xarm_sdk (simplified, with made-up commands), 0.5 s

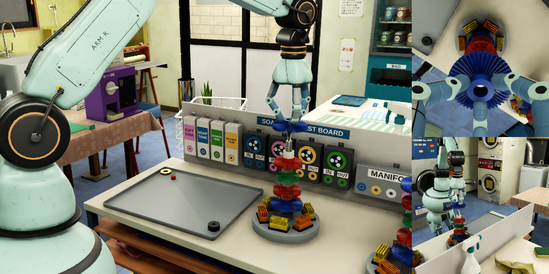R 516 -260 1057, -1 0 -100, 15 -99 0, 29, tips 0 -22 146, 20 11 145, -19 11 146. Base. Camera -434 -653 1359, 78 53 -33, 56 -83 -2
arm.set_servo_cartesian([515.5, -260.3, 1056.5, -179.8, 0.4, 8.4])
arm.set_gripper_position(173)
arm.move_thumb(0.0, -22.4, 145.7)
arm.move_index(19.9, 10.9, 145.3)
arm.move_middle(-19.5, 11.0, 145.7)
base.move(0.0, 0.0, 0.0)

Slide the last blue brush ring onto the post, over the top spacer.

arm.set_servo_cartesian([515.4, -260.1, 1024.8, -179.9, 0.3, 8.4])
arm.set_gripper_position(84)
arm.move_thumb(0.0, -17.7, 143.9)
arm.move_index(13.6, 8.0, 142.6)
arm.move_middle(-14.2, 8.0, 143.4)
base.move(-0.1, -0.1, 0.0)
